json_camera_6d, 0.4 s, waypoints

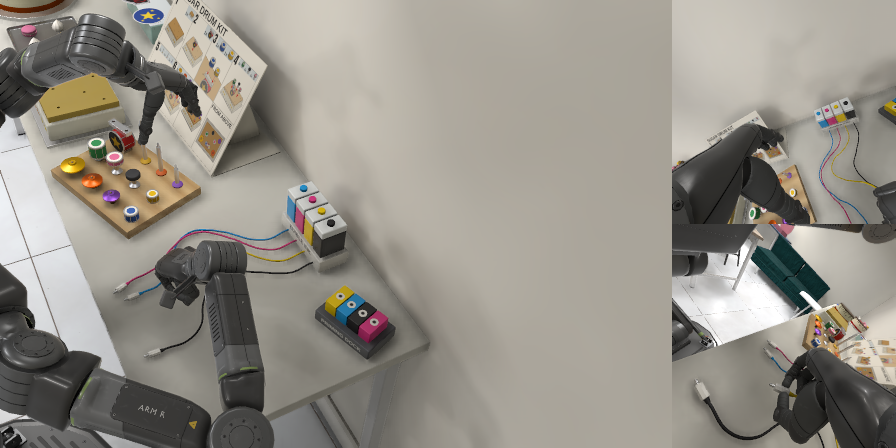R -303 137 1373, -11 63 76, -76 -55 34, 0, tips 17 36 106, 19 56 108, 6 45 62, -10 43 56, -22 42 51. L -291 -176 1259, -8 70 71, -64 51 -57, 96, tips 15 12 123, 21 -106 124, 4 -106 125, -13 -107 122, -28 -104 102. Base. Camera 1160, 8 -70 -71
{"right": {"position": [-0.303, 0.137, 1.373], "rotation": [-0.637, 0.544, -0.546, -0.763, -0.549, 0.343], "gripper": 0.000, "thumb": [0.017, 0.036, 0.106], "index": [0.019, 0.056, 0.108], "middle": [0.006, 0.045, 0.062], "ring": [-0.010, 0.043, 0.056], "little": [-0.022, 0.042, 0.051]}, "left": {"position": [-0.291, -0.176, 1.259], "rotation": [0.767, 0.500, -0.402, -0.637, 0.514, -0.574], "gripper": 0.096, "thumb": [0.015, 0.012, 0.123], "index": [0.021, -0.106, 0.124], "middle": [0.004, -0.106, 0.125], "ring": [-0.013, -0.107, 0.122], "little": [-0.028, -0.104, 0.102]}, "base": [0.000, 0.000, 0.000]}

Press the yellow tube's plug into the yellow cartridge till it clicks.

{"right": {"position": [-0.212, 0.120, 1.369], "rotation": [-0.595, 0.742, -0.307, -0.803, -0.533, 0.267], "gripper": 0.001, "thumb": [0.019, 0.046, 0.100], "index": [0.021, 0.045, 0.101], "middle": [0.006, 0.046, 0.062], "ring": [-0.010, 0.043, 0.056], "little": [-0.022, 0.042, 0.050]}, "left": {"position": [-0.291, -0.176, 1.260], "rotation": [0.767, 0.500, -0.403, -0.637, 0.514, -0.575], "gripper": 0.096, "thumb": [0.015, 0.012, 0.123], "index": [0.021, -0.106, 0.124], "middle": [0.004, -0.106, 0.125], "ring": [-0.013, -0.107, 0.122], "little": [-0.028, -0.104, 0.102]}, "base": [0.000, 0.000, 0.000]}
